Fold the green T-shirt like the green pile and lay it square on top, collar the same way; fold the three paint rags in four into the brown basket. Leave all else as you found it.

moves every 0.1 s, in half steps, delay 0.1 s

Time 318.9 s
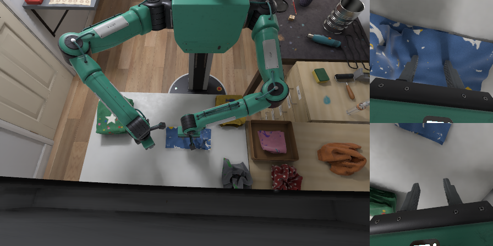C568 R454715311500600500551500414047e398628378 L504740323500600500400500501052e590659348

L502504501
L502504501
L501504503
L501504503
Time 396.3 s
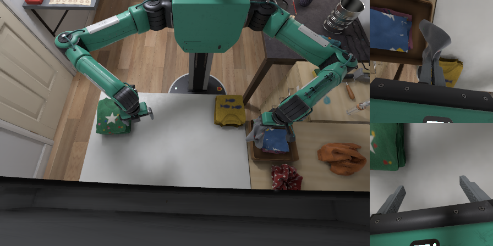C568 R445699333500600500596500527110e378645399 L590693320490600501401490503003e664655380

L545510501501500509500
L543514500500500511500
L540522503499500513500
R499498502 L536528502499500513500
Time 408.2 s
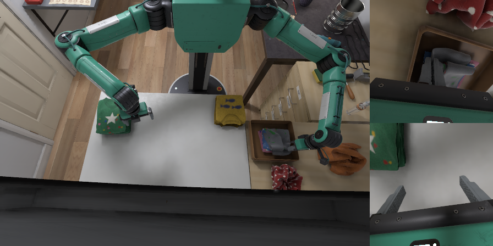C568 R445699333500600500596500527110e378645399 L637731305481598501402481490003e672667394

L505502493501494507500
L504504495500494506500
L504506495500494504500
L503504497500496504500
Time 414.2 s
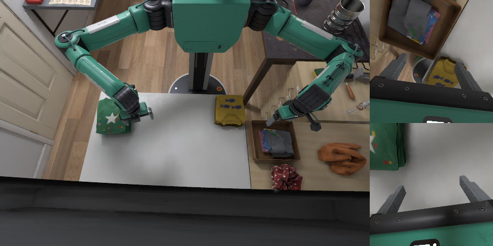C568 R445699333500600500596500527110e378645399 L603686327495600499403495477105e672654390

L427488546500496494504
L442492537500496496500
L459496526501498498500
L479498515
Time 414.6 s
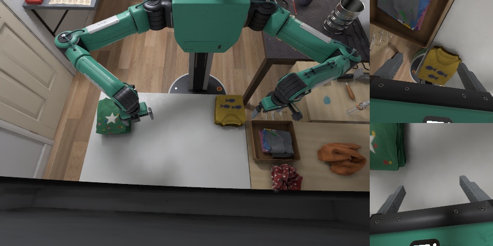C568 R445699333500600500596500527110e378645399 L589684335500600499404499474110e666653383

hold
hold
hold
hold
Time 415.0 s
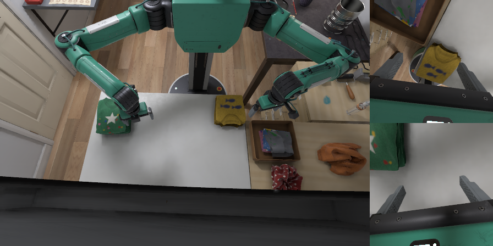C568 R445699333500600500596500527110e378645399 L587684336499600500404499474110e665653381

hold
hold
hold
hold
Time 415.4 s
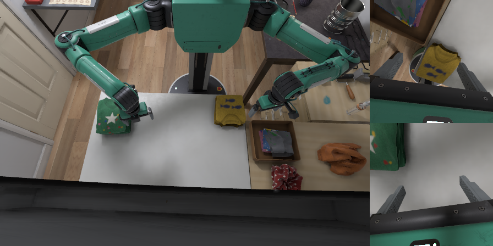C568 R445699333500600500596500527110e378645399 L587684336499600500404499474110e665653381

hold
hold
hold
hold
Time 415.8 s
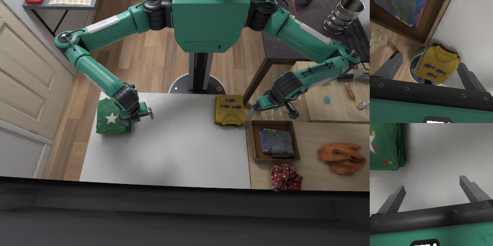C568 R445699333500600500596500527110e378645399 L587684336499600500404499474110e665653382

done
